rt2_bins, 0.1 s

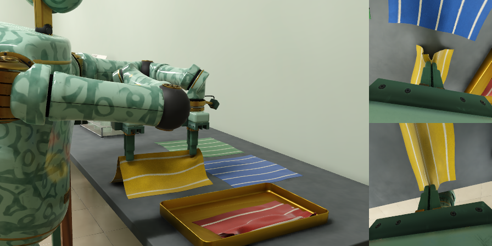R 302 127 91, 0 -1 -100, 39 -92 0, 2. L 483 200 89, 0 0 -100, 40 -92 0, 2. Base. Camera 379 -936 400, 7 98 -20, 100 -6 3

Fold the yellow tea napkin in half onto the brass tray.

0 128 127 136 128 128 128 247 128 128 135 129 129 129 247 128 128 128
